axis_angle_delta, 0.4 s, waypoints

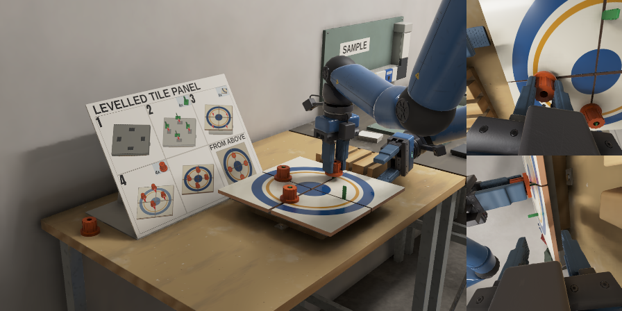R 402 -103 71, -1 98 -18, 0 -18 -98, 52. L 479 -17 89, 0 0 -100, 30 95 0, 27. Base. Camera -206 1079 579, 64 -69 -34, -74 -68 0

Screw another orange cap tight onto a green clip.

right position: 0.0 0.0 0.0
left position: -0.1 0.1 -0.2; rotation: -0.04 0.05 1.00 0.6; gripper: 4.4
base: 0.0 0.0 0.0
